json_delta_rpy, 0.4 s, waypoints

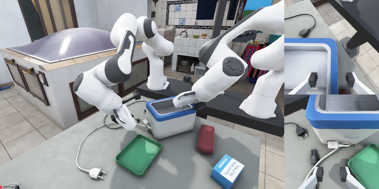R 674 -153 73, -54 39 -75, 59 81 0, 32. L 484 37 119, -35 -49 -80, -81 59 0, 56. Camera 1096 179 475, -74 -49 -46, -55 84 -1

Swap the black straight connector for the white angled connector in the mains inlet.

{"right": {"position": {"x": 26.9, "y": -20.2, "z": 52.4}, "rotation": {"roll": 0.0, "pitch": 0.1, "yaw": 0.0}, "grip": 1.00}, "left": {"position": {"x": 3.9, "y": 5.8, "z": 15.9}, "rotation": {"roll": 0.0, "pitch": 0.1, "yaw": 0.1}, "grip": 1.00}}
